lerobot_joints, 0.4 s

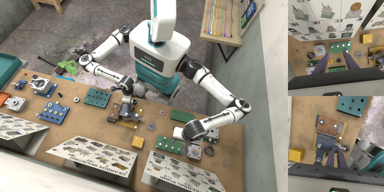R joints 81 14 -81 111 84 -100 158, 344 -1 112, 0 0 -100, -89 -47 0, 11. L joints 97 75 -79 106 97 -106 53, 400 400 213, 0 0 -100, 35 -94 0, 60. Torso joints 395. Base. Camera 674 333 1090, -39 -26 -88, -59 81 2
{"right_j1.pos": 81.0, "right_j2.pos": 14.1, "right_j3.pos": -81.0, "right_j4.pos": 110.6, "right_j5.pos": 84.2, "right_j6.pos": -99.5, "right_j7.pos": 157.7, "right_grip.pos": 8, "left_j1.pos": 96.6, "left_j2.pos": 75.4, "left_j3.pos": -78.8, "left_j4.pos": 106.4, "left_j5.pos": 96.7, "left_j6.pos": -106.3, "left_j7.pos": 52.5, "left_grip.pos": 47, "t1.pos": 394.7, "forward.pos": 0.0, "left.pos": 0.0, "turn_left.pos": 0.0}

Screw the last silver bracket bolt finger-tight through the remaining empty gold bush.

{"right_j1.pos": 81.0, "right_j2.pos": 13.9, "right_j3.pos": -81.0, "right_j4.pos": 110.6, "right_j5.pos": 84.2, "right_j6.pos": -99.5, "right_j7.pos": 157.8, "right_grip.pos": 20, "left_j1.pos": 96.6, "left_j2.pos": 75.5, "left_j3.pos": -78.8, "left_j4.pos": 106.5, "left_j5.pos": 96.7, "left_j6.pos": -106.3, "left_j7.pos": 52.5, "left_grip.pos": 47, "t1.pos": 394.7, "forward.pos": 0.0, "left.pos": 0.1, "turn_left.pos": 0.0}
